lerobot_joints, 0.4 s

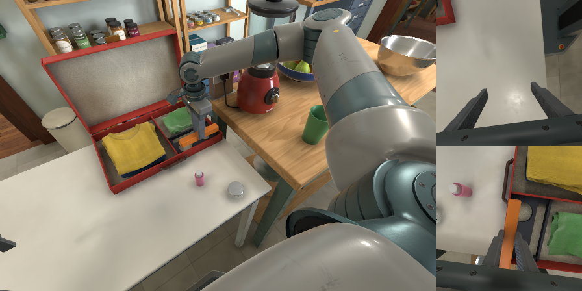R joints 95 46 -109 104 90 -74 -34, 595 -271 92, -1 0 -100, 100 1 -1, 25. L joints 111 60 -120 136 88 -75 -16, 425 294 142, 0 0 -100, -100 -1 0, 100. Torso joints 708. Base. Camera 120 -43 630, 54 -36 -76, -55 -83 0
{"right_j1.pos": 95.5, "right_j2.pos": 45.9, "right_j3.pos": -109.2, "right_j4.pos": 103.7, "right_j5.pos": 90.4, "right_j6.pos": -74.3, "right_j7.pos": -33.7, "right_grip.pos": 20, "left_j1.pos": 110.6, "left_j2.pos": 60.0, "left_j3.pos": -119.8, "left_j4.pos": 136.4, "left_j5.pos": 88.3, "left_j6.pos": -74.7, "left_j7.pos": -15.6, "left_grip.pos": 78, "t1.pos": 708.5, "forward.pos": 0.0, "left.pos": 0.0, "turn_left.pos": 0.0}

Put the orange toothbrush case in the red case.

{"right_j1.pos": 93.9, "right_j2.pos": 40.9, "right_j3.pos": -107.6, "right_j4.pos": 91.5, "right_j5.pos": 92.6, "right_j6.pos": -74.8, "right_j7.pos": -40.9, "right_grip.pos": 15, "left_j1.pos": 110.8, "left_j2.pos": 60.0, "left_j3.pos": -119.7, "left_j4.pos": 136.5, "left_j5.pos": 88.5, "left_j6.pos": -74.8, "left_j7.pos": -15.6, "left_grip.pos": 78, "t1.pos": 707.1, "forward.pos": 0.0, "left.pos": 0.0, "turn_left.pos": 0.0}
